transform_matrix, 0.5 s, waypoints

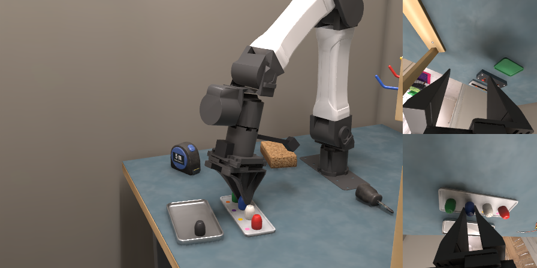R 326 -198 29, 25 9 -97, -36 93 0, 19. L 242 378 127, 38 -2 -92, -26 96 -13, 75. Camera 706 667 501, -30 -89 -34, -94 33 -2
right matrix: -0.900 -0.359 0.246 0.326 -0.348 0.933 0.091 -0.198 -0.262 -0.004 -0.965 0.029; gripper: 0.019
left matrix: -0.887 -0.256 0.384 0.242 -0.285 0.958 -0.021 0.378 -0.362 -0.128 -0.923 0.127; gripper: 0.075

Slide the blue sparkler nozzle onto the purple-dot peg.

right matrix: -0.903 -0.359 0.236 0.325 -0.349 0.933 0.087 -0.198 -0.252 -0.004 -0.968 0.026; gripper: 0.034
